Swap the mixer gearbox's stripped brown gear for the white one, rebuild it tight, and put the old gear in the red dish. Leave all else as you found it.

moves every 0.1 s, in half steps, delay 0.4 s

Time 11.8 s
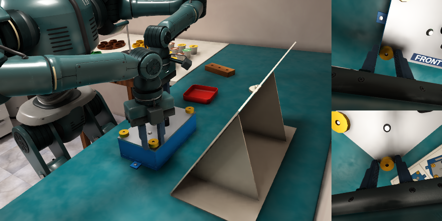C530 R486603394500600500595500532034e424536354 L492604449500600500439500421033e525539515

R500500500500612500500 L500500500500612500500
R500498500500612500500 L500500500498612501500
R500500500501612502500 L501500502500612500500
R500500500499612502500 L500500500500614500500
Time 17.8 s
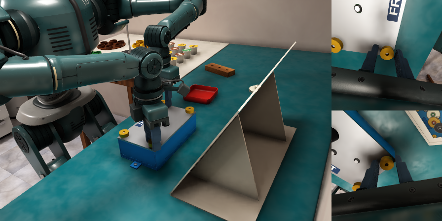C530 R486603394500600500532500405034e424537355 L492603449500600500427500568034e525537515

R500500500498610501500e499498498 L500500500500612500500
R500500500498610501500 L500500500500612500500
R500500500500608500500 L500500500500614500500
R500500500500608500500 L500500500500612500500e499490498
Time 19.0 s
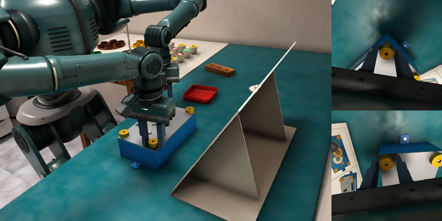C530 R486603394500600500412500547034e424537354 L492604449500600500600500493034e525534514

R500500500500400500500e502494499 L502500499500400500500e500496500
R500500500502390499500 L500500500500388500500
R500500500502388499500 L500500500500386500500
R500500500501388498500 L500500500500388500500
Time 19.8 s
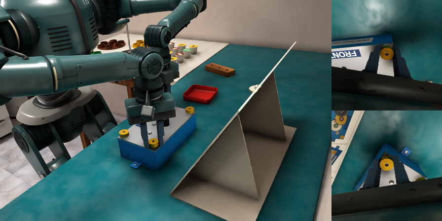C530 R486603394499600500406499466026e424537355 L492603449500600500572500569026e525534515

R500498500501388498500 L500498500500388500500
R500498500501388498500 L500498500501386502500
R500498500502388499500 L499498498501386502500
R500498500502388499500e500494500 L499498498500388500500e501500498
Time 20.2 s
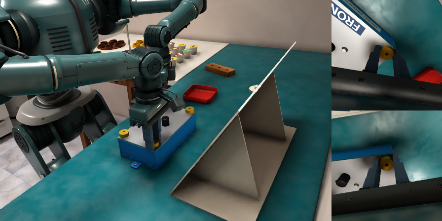C530 R486603394499600500462500408026e424536355 L492603449500600500498500600026e525535515

R500498500502386499500 L499498498500388500500
R500498500502386499500 L499498498500388500500
R500498500502388499500 L499498498500388500500
R500498500502388499500 L501498498500386500500e499504498
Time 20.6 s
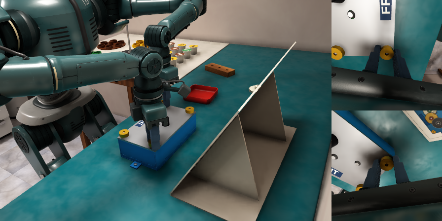C530 R486603394500600499543500410026e424537355 L492603449500600500424500565026e525537515

R500498500502388499500 L501498498500386500500
R500498500502388499500 L501498498500388500500
R500498500502388499500e500494500 L501498498500388500500e500502500
R500498500502388499500 L501498498499388498500
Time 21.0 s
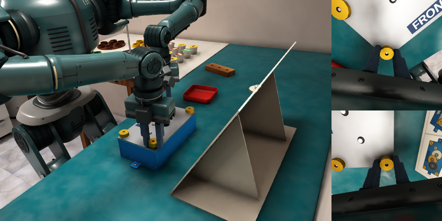C530 R486603394500600500596500471026e424537355 L492603449500600500401500488026e525538515

R500498500501386498500 L501498498499388498500
R500498500501386498500 L501498498500388500500
R500498500502388499500 L502498499500386500500e501500504
R500498500502388499500e500496500 L502498499500386500500
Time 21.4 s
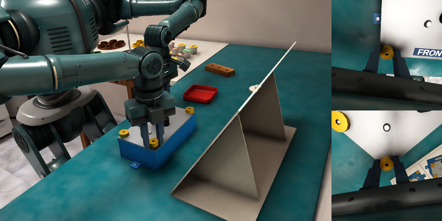C530 R486603394500600500586500551026e424536355 L492603449500600500442500419026e525539515

R500498500502392499500 L502498499499392498500
R500498500502410499500 L502498499499410498500
R500500500502434499500 L502498499500434500500
R500500500500464500500 L502498499500464500500
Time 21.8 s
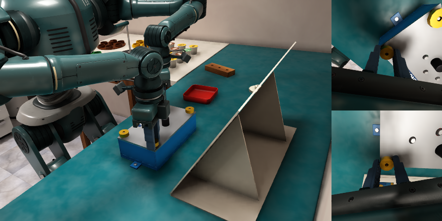C530 R486603394500600500520500598026e424537354 L492603449500600500521500402026e525540516

hold
hold
R500500500500524500510 L502498499500524500510
R500500500500550500508 L502498499500552500508
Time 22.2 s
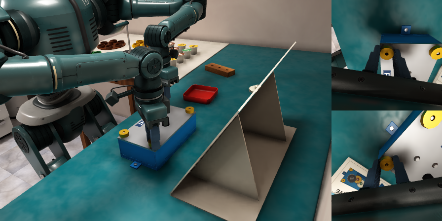C530 R486603394500600500462500592026e424536355 L492603449500600500572500431026e525541516

R500500500500580500500 L500500500500580500500
R498500501500600500500e498496501 L498502501500600500500
R498500501498610501500 L498500501500610500500
R500500500499612502500 L500500500499612498500
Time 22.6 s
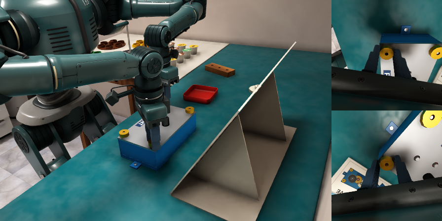C530 R486603394500600500471500596034e424536355 L492603449500600500565500424032e525541516

R500500500501612502500 L500500500500614500500
R500500500500612500500 L500500500500614500500e499490496
R500500500498612501500 L500500500500612500500
R500500500498614501500 L500500500500612500500
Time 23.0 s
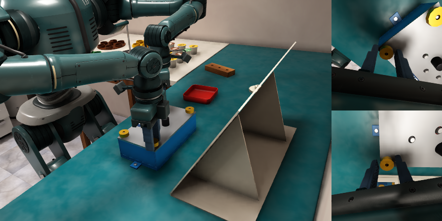C530 R486603394500600500543500590034e424536354 L492603449500600500498500400034e525540516

R500502500499614502500 L500502500500612500500
R500500500500612500500 L500498500498612501500
R500500500500612500500 L500498500500612500500e502486499
R500498500498612501500e502496499 L500500500500612500500
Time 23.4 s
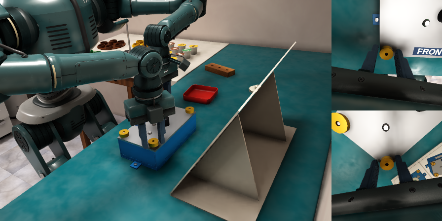C530 R486603394500600500596500529034e424536354 L492603449500600500424500435034e525539515

R500498500499612502500 L500500500500612500500
R502498501500612500500 L500498500500612500500
R500502500500614500500 L500500500500612500500
R500500500498612501500e502496499 L500500500500612500500
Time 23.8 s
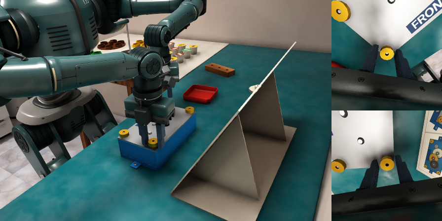C530 R486603394500600500586500449034e423537354 L492603449500600500401500512034e525537515

R500500500499612502500 L500500500500614500500
R500500500499612502500 L500500500500614500500
R500500500500614500500 L500500500500612500500
R500500500498612501500 L500500500500612500500e500490500
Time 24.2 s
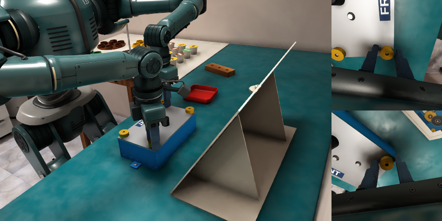C530 R486603394500600500519500402034e424537354 L492603448500600500442500581034e525536515

R500500500498612501500e502496499 L501500502500612500500
R500500500498612501500 L500500500500612500500
R500500500500612500500 L500500500500612500500
R500500500501614502500 L500500500500612500500
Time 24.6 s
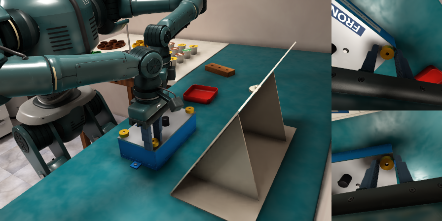C530 R486603394500600500433500426034e424537354 L492603449500600500531500595034e525535515

R500500500501614502500e502498499 L500500500500612500500
R500500500498608501500 L500500500500608500500
R500500500498588501500 L500500500500590500500
R500500500500560500487 L500500500500562500487
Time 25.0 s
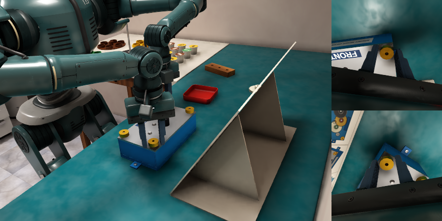C530 R486603394500600500401500490034e424537354 L492603449500600500587500550034e525534515

R500500500500512500500 L500500500500512500500e499492498
R500500500500466500500 L500500500500464500500
R500500500500424500500 L500500500500424500500
R500500500502400499500 L500500500500400500500
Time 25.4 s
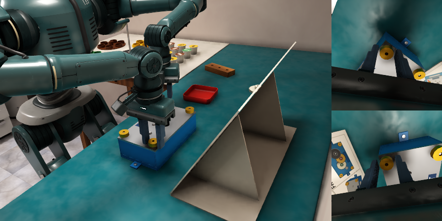C530 R486603394500600500418500557034e424536354 L492603449500600500598500481034e525534515

R500500500502390499500e499496498 L500500500500390500500
R500500500502388499500 L500500500500388500500
R500500500500386500500 L500500500500388500500
R500500500501386498500 L500500500500388500500e500498500
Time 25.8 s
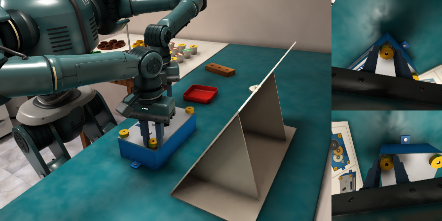C530 R486603394500600500404500528026e424537354 L492603449500600500599500514027e525533515

R500500500501388498500 L500500500500388500500
R500500500501388498500 L500500500500388500500
R500500500502388499500e499496498 L500500500500386500500
R500500500502388499500 L500500500500386500500
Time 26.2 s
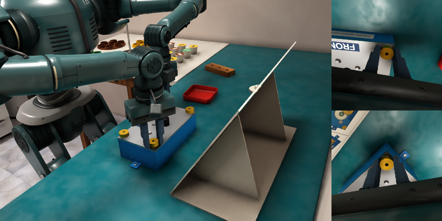C530 R486602394499600500415499448026e424536355 L492603449500600500557500582026e525535515

R500500500502388499500 L500500500500388500500
R500500500502388499500 L499500498501388502500
R500500500501386498500 L499500498501388502500e502502499
R500500500504386499500 L499500498500388500500
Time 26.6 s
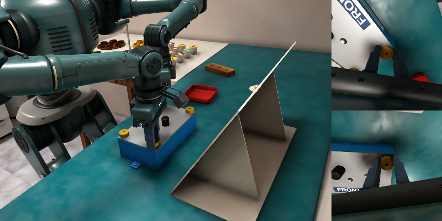C530 R486602394499600500491500400026e424536355 L492603449500600500467500594026e525536515

R500500500502388499500e501492502 L499500498500386500500
R500500500502388499500 L499500498500386500500
R500498500502388499500 L501500498500388500500
R500498500502388499500 L501500498500388500500
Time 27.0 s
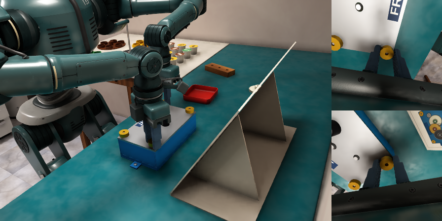C530 R486602394500600499560499420026e424537355 L492603449500600500413500549026e525537515

R500498500502388499500 L501500498499388498500e502498501
R500498500502386499500e500496500 L501500498499388498500
R500498500502386499500 L501498498500388500500
R500498500501388498500 L502498499500386500500
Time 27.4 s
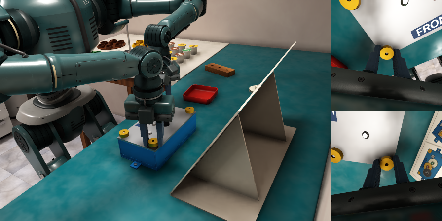C530 R486602394500600500600500490026e424536355 L492603449500600501405500468026e525538515

R500498500501388498500 L502498499499386498500
R500498500501388498500 L502498499499388498500
R500498500502388499500 L502498499500388500500
R500498500502392499500 L502498499500390500500
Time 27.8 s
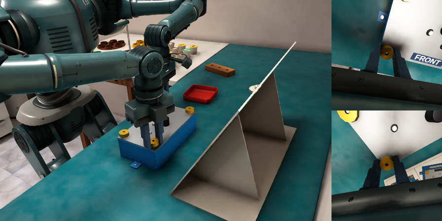C530 R486602394499600500574501567026e424536355 L492603449499600500460500408026e525538515

R500500500502410499500 L502498499500410500500
R500500500502434499500e499496498 L502498499500436500500
R500500500500464500500 L502498499500464500500
R500500500500488500500
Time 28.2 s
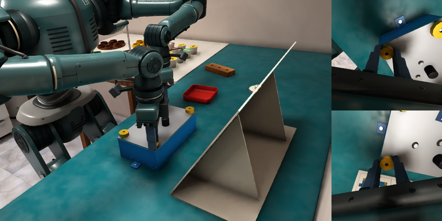C530 R486602394500600500501500600026e424537354 L492603449500600500541500409026e525540516

hold
hold
R500500500500524500510 L502500499500524500510
R500500500500550500508 L502500499500550500508
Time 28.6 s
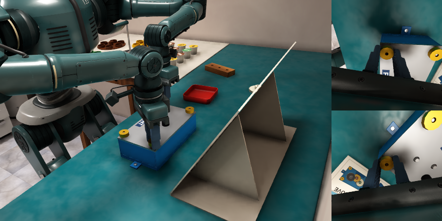C530 R486602394500600500461500592026e424536355 L492603449500600500574500432026e525541516

R500500500500578500500 L500500500500580500500
R498500501500600500500 L498500501500602500500e502486499
R498500501499610502500e500498500 L498500501500610500500
R500498500499612502500 L500500500499612498500
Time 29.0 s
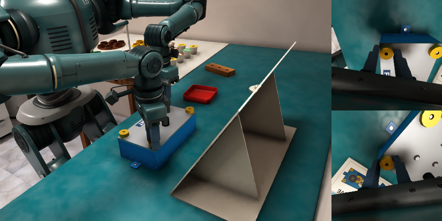C530 R486602394500600500472500596034e424536355 L492603449500600500565500424034e525541516

R502498501498612501500 L500500500500612500500
R500502500500612500500 L498502501500612500500
R500500500500614500500e499498498 L500500500500612500500
R500500500498614501500 L500500500500614500500
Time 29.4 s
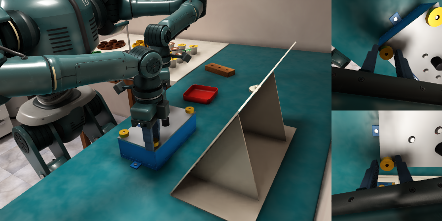C530 R486602394499600500543500590034e424537354 L492603449500600500498500400034e525539516

R500500500498612501500 L500500500500612500500
R500502500501612502500 L500500500500612500500
R500500500500612500500e499498498 L500500500500612500500
R500500500498612501500 L500500500500612500500
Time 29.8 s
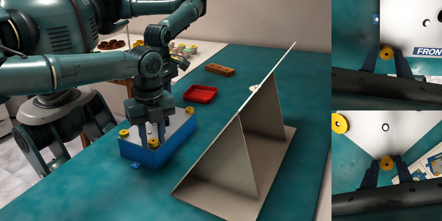C530 R486602394500600500596500528034e424536354 L492603449500600500424500434034e525538515

R500500500498612501500 L500500500500612500500e502490499
R500500500501612502500 L500500500500614500500
R500500500500612500500e499496498 L500500500500614500500
R500500500498612501500 L500500500500612500500
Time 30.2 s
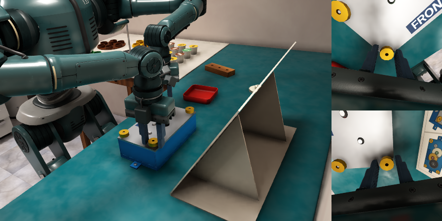C530 R486602394500600500586500448034e424536354 L492603449500600500401500512034e525538515

R500500500498612501500 L500500500500612500500
R500500500501614502500 L500500500500612500500
R500500500501614502500 L500500500500612500500
R500500500498612501500e502496499 L500500500500612500500e500490500
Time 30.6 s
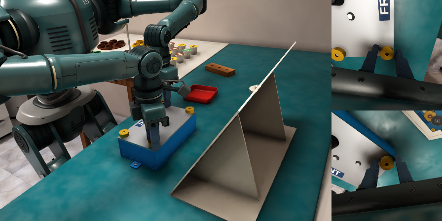C530 R486602394500600500520500402034e424536354 L492603449500600500442500582034e525536515

R500500500498612501500 L500500500500612500500
R500498500498612501500 L500500500500612500500
R500500500501612502500 L500500500500612500500
R500500500501612502500 L500500500500612500500
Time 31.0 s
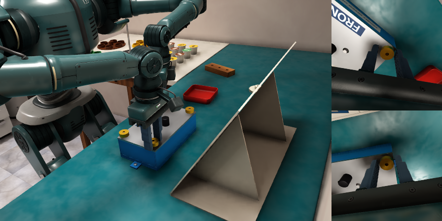C530 R486602394500600500440500420034e424537354 L492603449500600500521500598034e525536515

R500500500499612502500e502496499 L500500500500612500500
R500500500498608501500 L500500500500608500500
R500500500498590501500 L500500500500590500500
R500500500500562500484 L500500500500562500484
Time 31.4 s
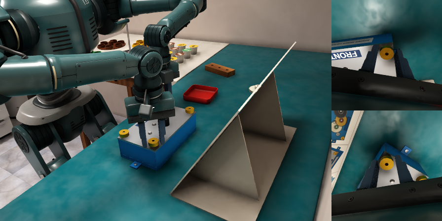C530 R486602394500600500401500490034e424537354 L492603449500600500586500550034e525534515

R500500500500512500500 L500500500500512500500e500490500
R500500500500464500500 L500500500500464500500
R500500500500424500500e500498500 L502500499502424499500
R500500500502400499500 L502500499500398500500
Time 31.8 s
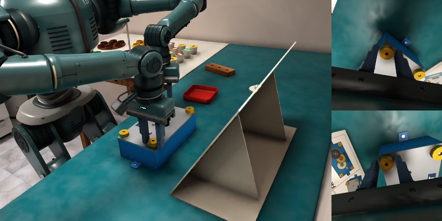C530 R486602394500600500418500558034e424536354 L492603449500600500598500481032e525534515

R500500500502390499500 L500500500500388500500
R500500500502388499500 L500500500500388500500
R500500500501386498500e500496500 L500500500500388500500
R500500500501386498500 L500500500500388500500
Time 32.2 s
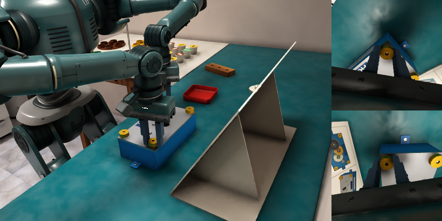C530 R486602394500600500404500528026e424536354 L492603449500600500599500514026e525533514

R500500500501388498500 L500500500500388500500
R500500500501388498500 L500500500500388500500e501500502
R500500500501388498500 L500500500500388500500
R500500500502388499500 L500500500500388500500
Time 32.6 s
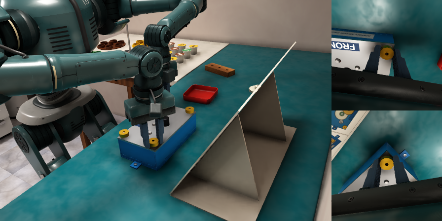C530 R486602394500600500415500448026e424536354 L492603449500600500556500583025e525534515

R500500500502386499500e500498500 L499500498500386500500
R500500500504386499500 L499500498500386500500
R500500500504388499500 L499500498500388500500
R501500502502388499500 L499500498500388500500e502502499
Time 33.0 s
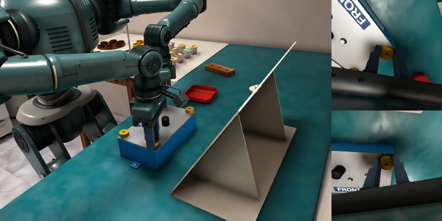C530 R486602394500600499481499402026e424536355 L492603449500600500477500597025e525535515

R501500502502388499500 L499500498498388501500
R501500502502388499500e500498500 L499500498498388501500
R501500502502388499500 L501500498500386500500
R501500502502386499500 L501500498500386500500
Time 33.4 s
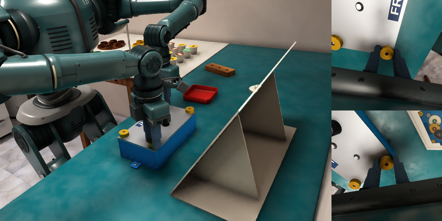C530 R486602394500600499560500420026e424536354 L492603449500600500412500548025e525537515

R501500502502386499500 L501500498498388501500e501500504
R499500502502388499500e500498500 L501500498498388501500
R498500501502388499500 L501500498500388500500
R498500501502386499500 L501500498500388500500
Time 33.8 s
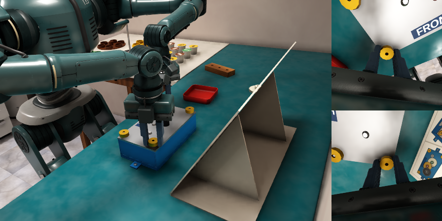C530 R486602394500600499600500490026e424536354 L492603449500600501405500467025e525538515

R498500501502388501500 L501498498500386500500
R498498501502388501500 L502498499500386500500
R498498501502388499500e500496500 L502498499500386500500
R500498500502392499500 L502498499500392500500
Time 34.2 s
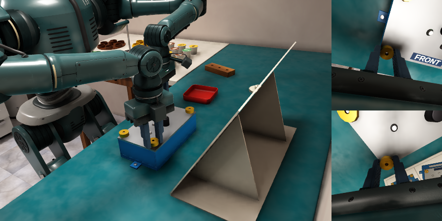C530 R486602394500600499574500567026e424536354 L492603449500600500460500408025e525538515

R500498500500410500500 L502496499500410500500
R500498500500434500500 L502498499500434500500
R500498500500464500500 L500500500500466500500
R500500500
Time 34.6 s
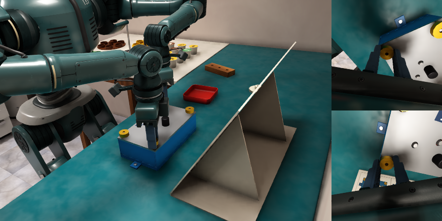C530 R486602394500600500500500600026e424536354 L492603449500600500541500409025e525540516

L500498500500498500500
hold
hold
R498480501500518500500 L500494500500546500500
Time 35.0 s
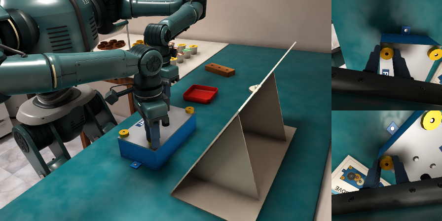C530 R486601394500600500461500592026e424536354 L492602449500600500573500432025e525541516

R496464499500536500500 L500488500500592500500
R476458495500544500500 L500480500499608498500
R451466487500544500500 L501476502499608498500e501476498
R426478480500544500500e430482468 L502474506500610500500
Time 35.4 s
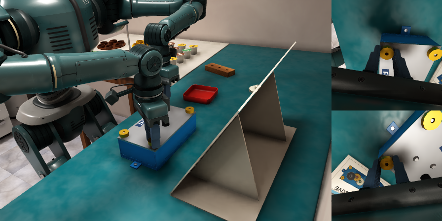C530 R486601394500600500462500593026e424536354 L492602449500600500571500430025e525541516

R412492477501544502500 L505474511500610500500
R413500479501544502500 L508480521500610500500
R422512481501544502500 L511488530502610499500
R439536484501544502500 L517492537500610500500
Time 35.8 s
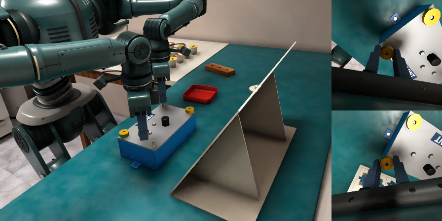C530 R479593392500600500493500600026e418533352 L492598449500600500500500400025e525538516

R457562489501542502500 L518496541500610500500
R476580495498542501500 L518498541500610500500
R489586499498540501500 L517500539500610500500
R496576501500526500500 L514504534500610500500
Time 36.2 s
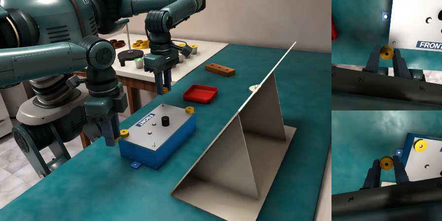C530 R460596388500600501530499595026e399533345 L495594455500600500421500439025e525535524

R500558500500510500500e507522502 L513508530500610500500e490496536
R500538500e506508500 L512516526502610499500
R500522500 L509526523502610499500
R500510500500500500500 L507536517500610500500
